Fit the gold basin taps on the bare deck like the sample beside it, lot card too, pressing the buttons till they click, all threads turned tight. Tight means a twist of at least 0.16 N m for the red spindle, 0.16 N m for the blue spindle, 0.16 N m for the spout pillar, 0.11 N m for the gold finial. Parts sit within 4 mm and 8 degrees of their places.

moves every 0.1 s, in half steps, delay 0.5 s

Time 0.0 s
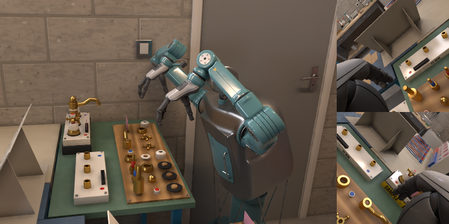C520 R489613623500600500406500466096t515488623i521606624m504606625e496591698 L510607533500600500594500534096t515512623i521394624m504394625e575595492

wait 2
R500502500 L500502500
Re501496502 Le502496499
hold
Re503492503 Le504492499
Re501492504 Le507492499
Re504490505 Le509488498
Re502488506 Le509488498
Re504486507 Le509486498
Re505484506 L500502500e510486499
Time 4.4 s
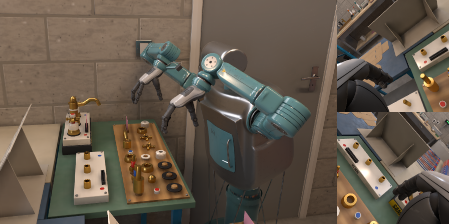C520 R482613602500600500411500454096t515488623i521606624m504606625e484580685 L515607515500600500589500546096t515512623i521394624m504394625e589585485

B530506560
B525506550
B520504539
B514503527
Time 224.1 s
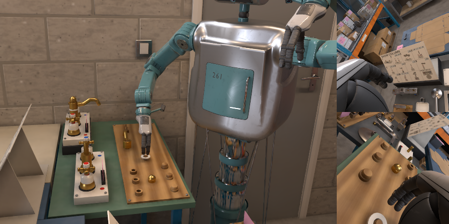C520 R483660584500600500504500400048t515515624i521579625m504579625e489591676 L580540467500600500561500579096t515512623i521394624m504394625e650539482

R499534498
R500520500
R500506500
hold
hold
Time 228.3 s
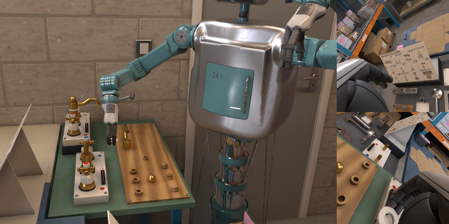C520 R450639559500600500504500400033t515522624i521570625m504570625e469592653 L580540467500600500561500579096t515512623i521394624m504394625e650539482

R488508492
Rt501510498i499494499m500496499
Rt501508499i499495499
hold
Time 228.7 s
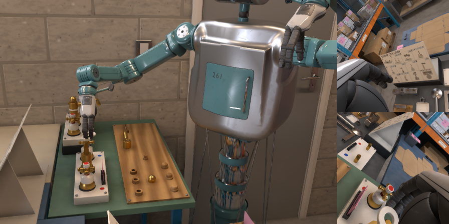C520 R432628546501600500504500400033t515522624i521569625m504571625e461590634 L580540467500600500561500579096t515512623i521394624m504394625e650539482

R500508500
R500522500t500509498m501497499
R500528500
R500526500
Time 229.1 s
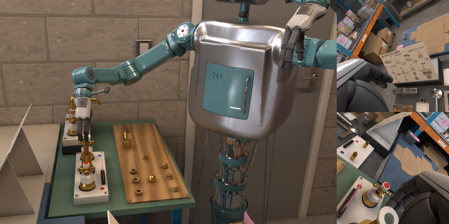C520 R430630544500600500504500400033t515522624i521570625m504571625e461591629 L580540467500600500561500579096t515512623i521394624m504394625e650539482

R501532502
R500546500
R498552501
R500546500
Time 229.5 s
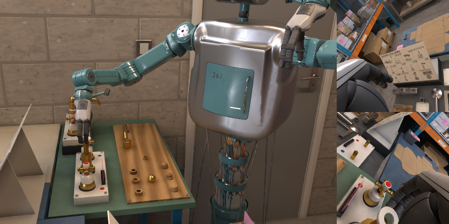C520 R430633544500600500504500400033t515522624i521570625m504570625e461591629 L580540467500600500561500579096t515512623i521394624m504394625e650539482

R500530500
R500514500
hold
hold
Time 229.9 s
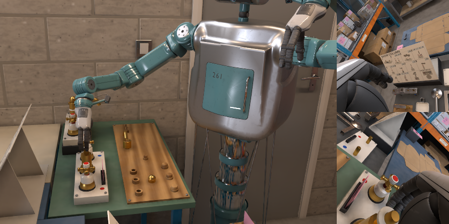C520 R430641544500600500504500400033t515522624i521570625m505571625e463594629 L580540467500600500561500579096t515512623i521394624m504394625e650539482

Rt500507499i500496499m500497499
R500500500500498500500t500502500i500499500m500499500
R500500500500496500500t500499500i500501500m500501500
R500496500t500499500i500501500m500502500
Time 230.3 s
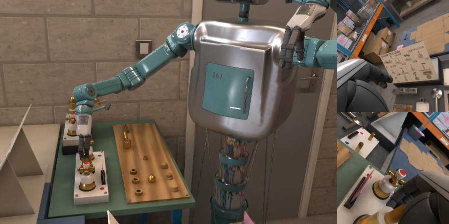C520 R430646545500600500504500400033t515522624i521570625m505571625e465596628 L580540467500600500561500579096t515512623i521394624m504394625e650539482

R500474500t500498500i500502500m500502500
R500448500500504500500t500498500i500503500m500503500
R499424498t500495500i500507500m500506500
R501416504t500496500
R515436530502494499500
R528470560502488499500
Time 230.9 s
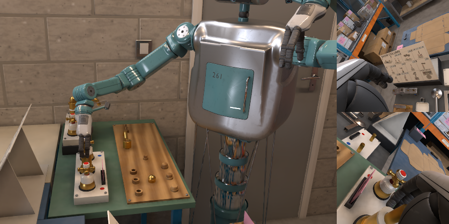C520 R430645545500600500506500400037t515520624i521571625m504572625e465596628 L580540467500600500561500579096t515512623i521394624m504394625e650539482

R537508584499482498500
R542532595499478498500
R546544600500474500500
R548546599500470500500
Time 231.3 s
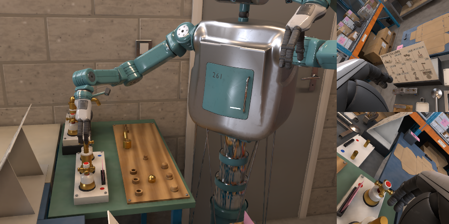C520 R430630545499600500504500400047t515516624i521578625m504578625e462591630 L580540467500600500561500579096t515512623i521394624m504394625e650539482

R546544597502466499500
R546544600502464499500e529476565
R546546600502460499500
R546548600502456499500
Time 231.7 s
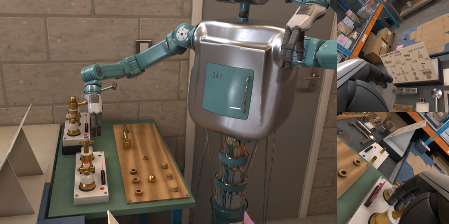C520 R438632564500600500518500402048t515516624i521578625m504578625e463588647 L580540468500600500561500579096t515512623i521394624m504394625e650539482

R546546600502452499500
R544542594502452499500
R537534577502460499500
R526526554502470499500
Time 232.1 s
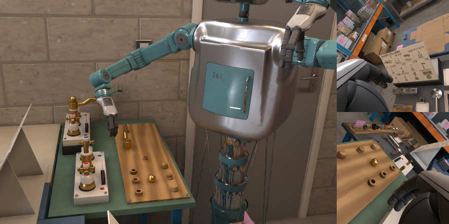C520 R448641585499600500542500409048t515516624i521578625m504578625e469582664 L580540467500600500561500579096t515512623i521394624m504394625e650539482

R512514529
R503506510501496502500
hold
hold
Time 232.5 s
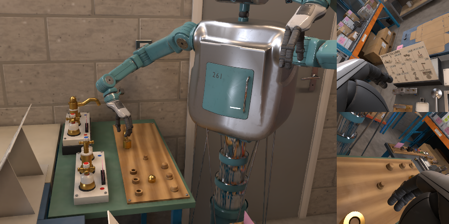C520 R458651605500600499570500429048t515516624i521578625m504578625e476579674 L580540467500600500561500579096t515512623i521394624m504394625e650539482

R500516500502500499500
R501534502
R502546499
R502548499
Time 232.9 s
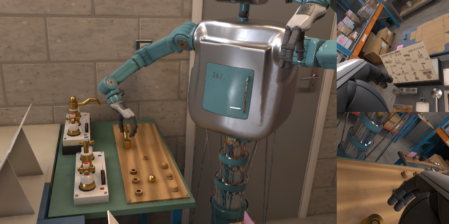C520 R460653610500600500577500436048t515516624i521578625m504578625e478579676 L580540467500600500561500579096t515512623i521394624m504394625e650539482

R500540500
R500528500
R500516500500498500500
hold
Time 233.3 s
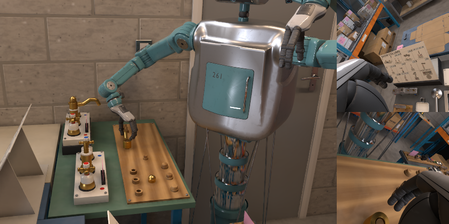C520 R460658611500600500577500436048t515516624i521578625m504578625e478581675 L580540467500600500561500579096t515512623i521394624m504394625e650539482

hold
hold
Rt500506500i500495500m500495500
hold
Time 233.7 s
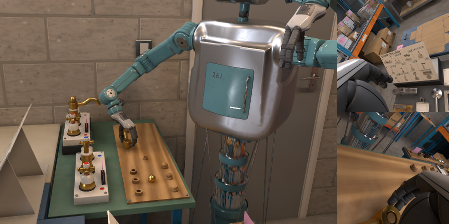C520 R460665610500600500577500436048t515516624i521578625m504578625e479586672 L580540467500600500561500579096t515512623i521394624m504394625e650539482

Ri500495500m500495500
Rt500499500i500495500m500495500
Ri500495500m500495500
Ri500495500m500495500
Ri500495500m500495500
Rt501501500i500499500m500499500
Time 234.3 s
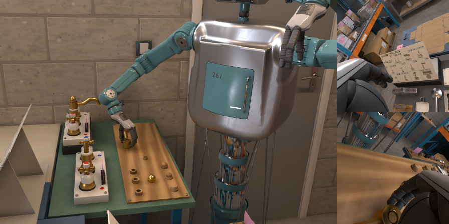C520 R460666610500600500577500437041t515519624i521575625m504575625e479587672 L580540467500600500561500579096t515512623i521394624m504394625e650539482

Rt501511498i500494498m500497498
Rt502523495i499486496m500493497
Rt503534489i499478492m500488495
hold
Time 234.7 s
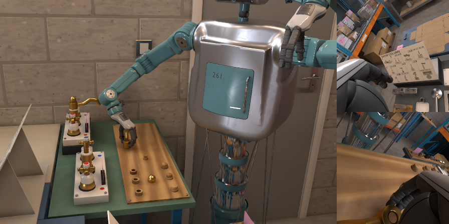C520 R461666610500600500577500437036t515519624i521570626m504570626e479587672 L580540467500600500561500579096t515512623i521394624m504394625e650539482

Rt502523493i499484495m500492497
hold
hold
R500468500
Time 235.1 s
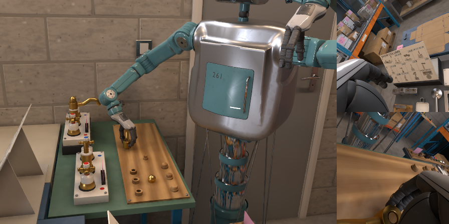C520 R461666610500600500577500437031t515522624i521568625m504568625e479587671 L580540467500600500561500579096t515512623i521394624m504394625e650539482

R496438495500504500500
R485424470500520500500t501526492i500482494m501491497
R471426438498538501500t501530490i500479493m501490497
R461434415500554500500t501529490i499481493e475484487
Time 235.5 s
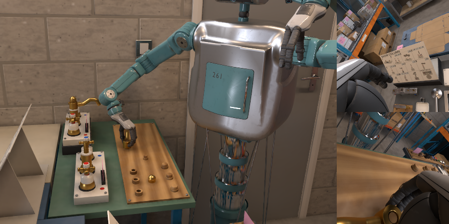C520 R461666611500600500577500437030t515523624i521567625m503568625e479587672 L580540467500600500561500579096t515512623i521394624m504394625e650539482

R454440403502564499500t501525493i498484495m501492498
R453446398502566496500t502528491i498482494m501490497
R453448396502568496500t502532488i499480492m501489496
R450448395502568496500t503534488i499478492
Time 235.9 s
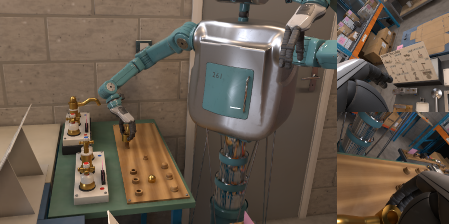C520 R459656608500600500573500432029t516523624i521567625m503567624e478581674 L580540468500600500561500579096t515512623i521394624m504394625e650539482

R450448395502568493500
R450450395501568492500i499479492
R450450395502568493500e479546408
R450448395502566490500
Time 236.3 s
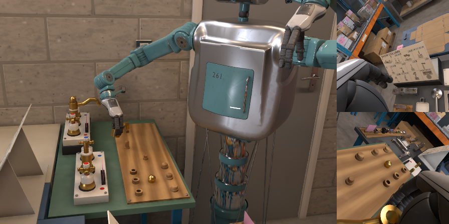C520 R450643589502600501538500407030t515523624i521567625m504567625e472579669 L580540467500600500561500579096t515512623i521394624m504394625e650539482

R452454401504564489500
R463482423509550492500
R478508450513532494500
R489514475
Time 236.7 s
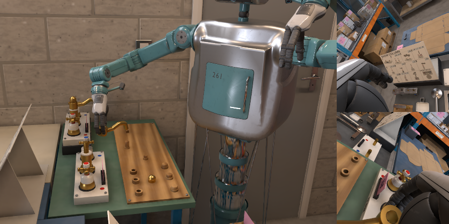C520 R440632567507600501489502401029t515523624i521566625m504567624e465583656 L580540467500600500561500579096t515512623i521394624m504394625e650539482

R496506493503504500500
hold
hold
hold
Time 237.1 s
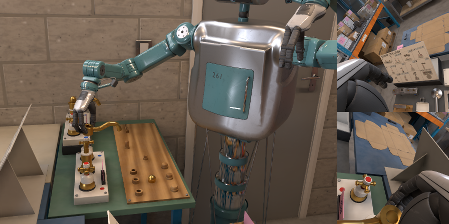C520 R430624547514599500448507415029t515523624i522566625m504567624e461590634 L579540467500600500561500579096t515512623i521394624m504394625e650539482

hold
R500502503487496490500
R498504504474494485500
R498502504480496488500
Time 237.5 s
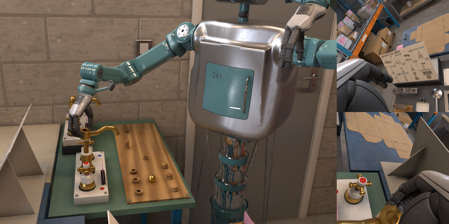C520 R429626544515599503442511419029t515523624i522566625m504567624e461591628 L579540467500600500561500579096t515512623i521394624m504394625e650539482

hold
hold
R500500500
hold
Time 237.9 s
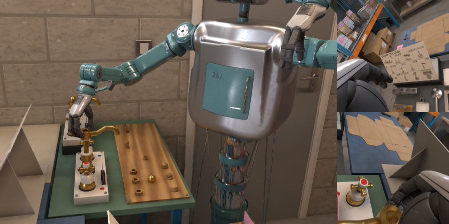C520 R429627544519598497444508417029t515523624i522566625m504567624e461591630 L580540467500600500561500579096t515512623i521394624m504394625e650539482

R500508500500500500500
R500514500
R501516502501500502500
R500512500
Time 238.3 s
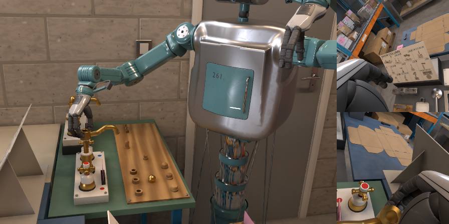C520 R429627544522597491446505416029t514523624i522566625m504567624e463592633 L580540467500600500561500579096t515512623i521394624m504394625e650539482

R502510499
R500508500
R500506500
hold
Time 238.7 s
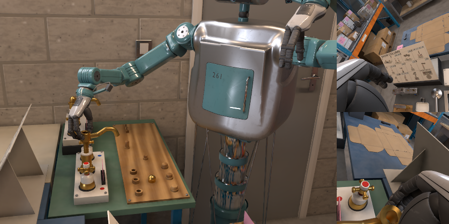C520 R429629544522597491445504416029t514523624i522566625m504567624e463593633 L580540467500600500561500579096t515512623i521394624m504394625e650539482

hold
hold
R500504500
R500510500
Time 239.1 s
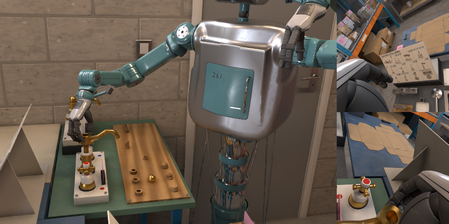C520 R429631544521597491445504416029t514523624i522566625m504567624e464594633 L580540467500600500561500579096t515512623i521394624m504394625e650539482

R500518500501500502500
R500524500
R500528500
R498528501
R500522500
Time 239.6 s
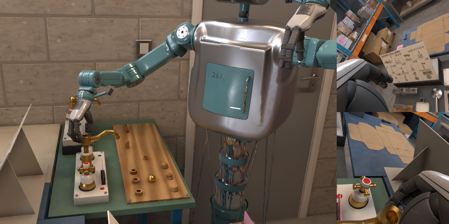C520 R429632544521597491445504416029t515523624i522566625m504567624e464594633 L580540467500600500561500579096t515512623i521394624m504394625e650539482

R500518500t503534487m501490497
R500510500
hold
hold
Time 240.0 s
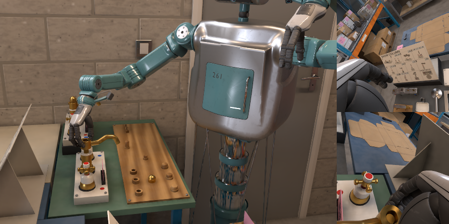C520 R429637544520598492445504416029t514523624i522566625m504567624e465596633 L580540467500600500561500579096t515512623i521394624m504394625e650539482

hold
R500502500t502518496i499489497m501495499
Rt500499500i500499500m500499500
Ri500501500m500501500
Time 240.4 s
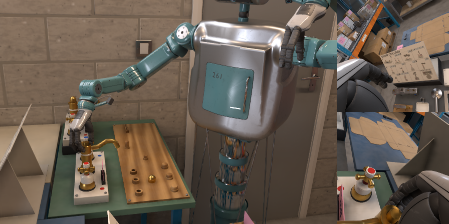C520 R429641544520598492445504416029t514523624i522566625m504567625e466597632 L580540467500600500561500579096t515512623i521394624m504394625e650539482

R500502500t500499500i500502500m500502500
Rt500499500i500502500m500503500
R500500500500498500500t500499500i500503500m500503500
R500498500500500500500t500495500i500508500m500507500
R500494500t501496500
R500474500500502500500t501498500i499505500
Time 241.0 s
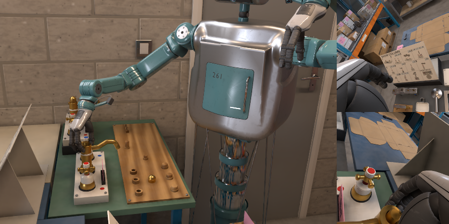C520 R429641544520598492445504416033t514520624i522567625m504569625e466597632 L580540467500600500561500579096t515512623i521394624m504394625e650539482

R499448498
R499424498
R504414499500498500500
R528426499501488504500
R557452496502474511500
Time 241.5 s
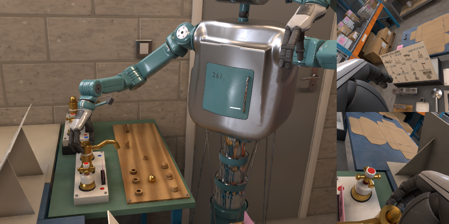C520 R429641544520598492445504416044t514516624i522575625m504575625e466597632 L580540467500600500561500579096t515512623i521394624m504394625e650539482

R584494494503462516500i500501500
R603534491503454516500
R608554491503452516500
R607558490502452514500
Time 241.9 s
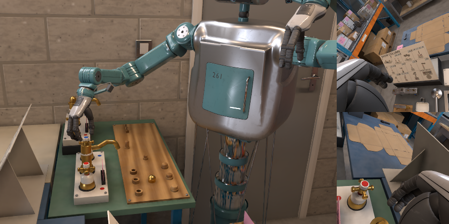C520 R429626544520598492445504416045t515516624i521576625m504577625e462592633 L580540467500600500561500579096t515512623i521394624m504394625e650539482

R604562492502454511500
R601564492504454507500
R598568492504456505500
R596572492503456503500
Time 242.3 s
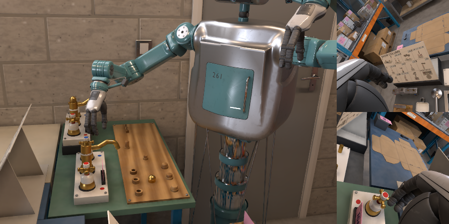C520 R446624543511599498468501405046t515516624i521577625m504577625e463592635 L580540467500600500561500579096t515512623i521394624m504394625e650539482

R591576493504458502500
R584574494503464500500
R557566496496476498500
R528554499492486497500
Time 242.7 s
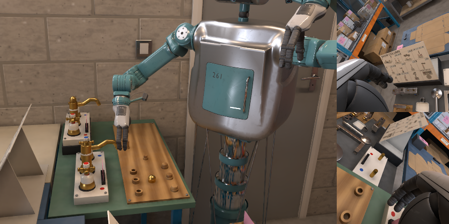C520 R468637541501600502502502400046t515516624i521577625m504577625e468598635 L580540467500600500561500579096t515512623i521394624m504394625e650539482

R510532502
hold
hold
hold
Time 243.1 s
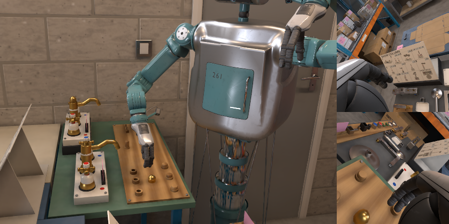C520 R487653540499600504532505405046t515516624i521577625m504577625e473605631 L580540467500600500561500579096t515512623i521394624m504394625e650539482

R498522501t500501500
R498542501497500500500t500510499i500494500m500497500
R500544500t500502500i500498500m500498500
R502534499500500500500t500508499i500495499m500497499
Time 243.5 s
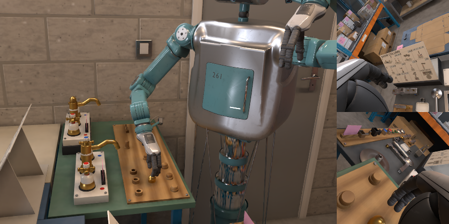C520 R491660540500600501538501407046t515516624i521577625m504577625e476607632 L580540467500600500561500579096t515512623i521394624m504394625e650539482

R500520500t500498500i500501500m500499500
Ri500501500
Rt500497501i500501501m500500501
R500500500
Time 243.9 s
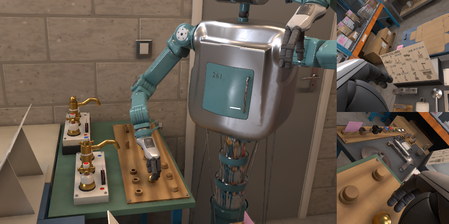C520 R491666540500600500538500407039t515521624i521574625m504576625e477608632 L580540467500600500561500579096t515512623i521394624m504394625e650539482

Rt500502500i500498500m500498500
Rt500505500i500495500m500495500
Rt500505500m500495500
Rt500504500i500495500m500495500
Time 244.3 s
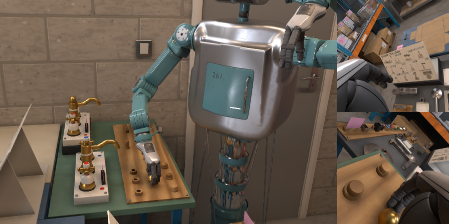C520 R491669540500600500538500407038t515521624i521574625m504574625e478609631 L580540467500600500561500579096t515512623i521394624m504394625e650539482

Rt500504500i500495500m500495500
Rt500504500i500495500m500495500
Rt500504500i500495500m500495500
Rt500501500i500499500m500499500
Rt500507498i500496498m500498499
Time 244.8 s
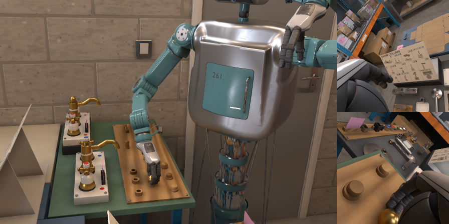C520 R491669540500600500538500407031t515524624i521570625m504570625e478609631 L580540467500600500561500579096t515512623i521394624m504394625e650539482

Rt501513496i500492497m500497498
Rt501517495i500490497m500495498
Rt501513497i500492498m500496498
Rt501510498i499493499m500496499
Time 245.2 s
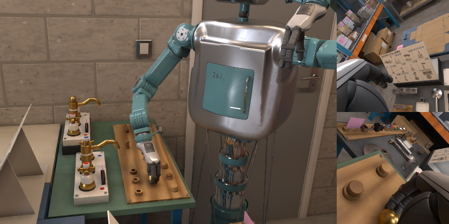C520 R491669540500600500538500407025t515526625i521566626m504565626e478609631 L580540467500600500561500579096t515512623i521394624m504394625e650539482

hold
hold
R500472500
R499440498
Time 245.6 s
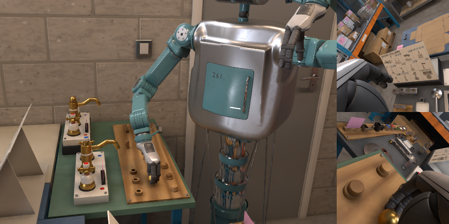C520 R491669540500600500538500407023t515527624i522565625m504565625e478609631 L580540467500600500561500579096t515512623i521394624m504394625e650539482

R499414498
R497404500t501512497
R476402502500498500500t501513496i500492497
R450408503500494500500t501515496i500491497m501495498
R419422506500492500500
R397438509502488499500
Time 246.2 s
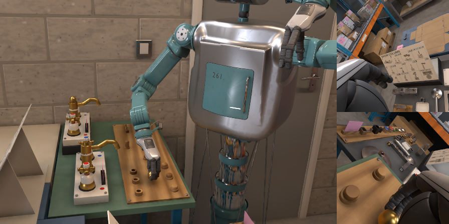C520 R491663540500600500538500407023t515527624i521565626m504565625e476607632 L580540467500600500561500579096t515512623i521394624m504394625e650539482

R386448511502484499500
R382452509500482500500
R379458509500480500500
R379464512500476500500
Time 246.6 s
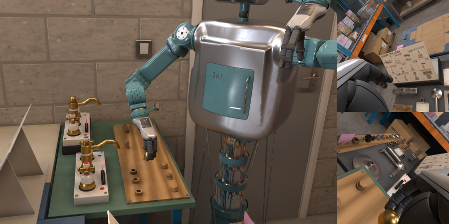C520 R486643540500600500539500408023t515527624i521565625m504565625e469600632 L580540467500600500561500579096t515512623i521394624m504394625e650539482

R377472510500472500500
R383482508500470500500
R414504508501478502500
R451526505500486503500
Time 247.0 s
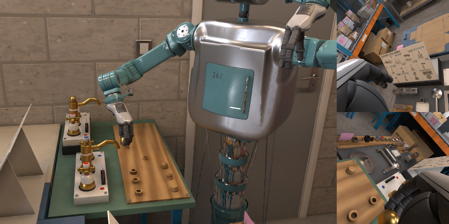C520 R462631542500600500549500413023t515527624i521565625m504565625e461590631 L580540467500600500561500579096t515512623i521394624m504394625e650539482

R479526503
hold
hold
R500500500
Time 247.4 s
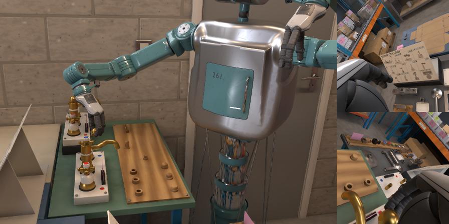C520 R436625544501600500565499424023t515527624i521565625m504565625e456583619 L580540467500600500561500579096t515512623i521394624m504394625e650539482

hold
hold
R501514502
R500528503
